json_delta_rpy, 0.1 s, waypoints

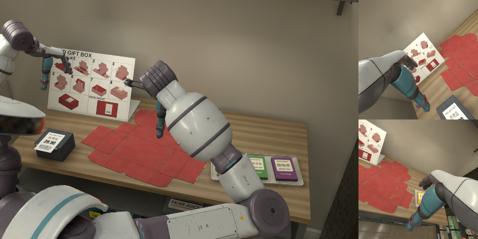R 640 -147 328, 0 1 -100, 100 0 0, 119, tips 21 -14 152, 30 130 154, 6 130 155. L 714 412 302, 1 1 -100, -100 0 -1, 119, tips 22 14 152, 30 -130 154, 6 -130 154. Base. Camera -239 -612 1057, 73 36 -59, 45 -89 2

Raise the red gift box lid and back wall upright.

{"right": {"position": {"x": 0.9, "y": 3.4, "z": 0.1}, "rotation": {"roll": -0.5, "pitch": 0.1, "yaw": 0.0}}, "left": {"position": {"x": 1.4, "y": 3.2, "z": -2.3}, "rotation": {"roll": -0.3, "pitch": 0.3, "yaw": -0.1}}, "base": {"forward": 21.2, "left": 39.0, "turn_left": -0.9}}
